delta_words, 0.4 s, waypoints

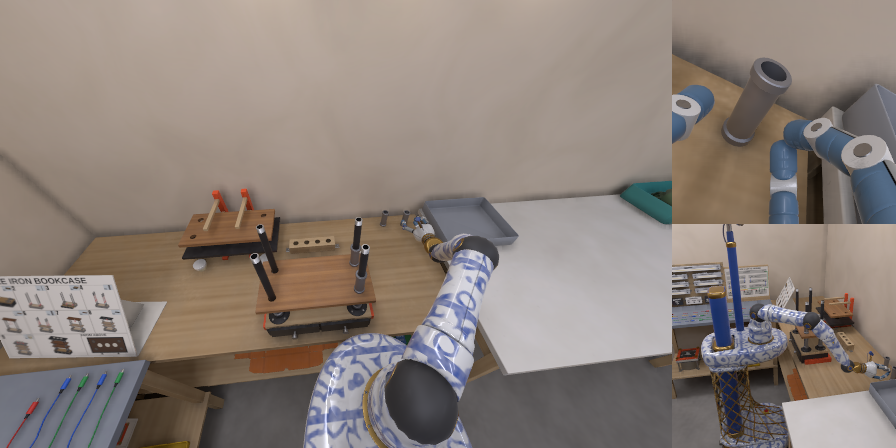R 381 765 763, -7 27 96, 100 1 7, 33, tips 0 -56 147, 7 4 147, -8 4 147. Base. Head -6 46. Camera 1609, 0 72 70, 100 0 0

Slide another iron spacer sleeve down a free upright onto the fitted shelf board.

R left 8 down 22 away 51 tipaway 0 close 1t500499500i500499500m500500500 B500500500
